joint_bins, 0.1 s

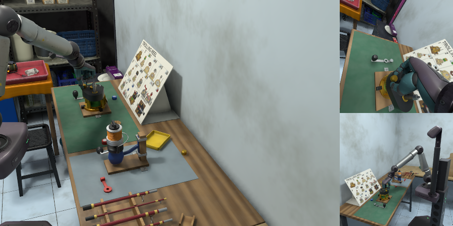R joints -27 21 32 104 4 22 -24, 324 438 127, 1 0 -100, 28 96 1, 12, tips 15 28 124, 16 65 127, 6 44 69, -10 41 63, -21 41 57. Torso joints 575. Base. Camera 639 -1053 794, 5 88 -48, 100 -5 3

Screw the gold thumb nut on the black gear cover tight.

128 128 128 128 128 128 128 16 125 131 128 131 126 127 128 128 128 128 128 128 128 128 128 128 128 128 128
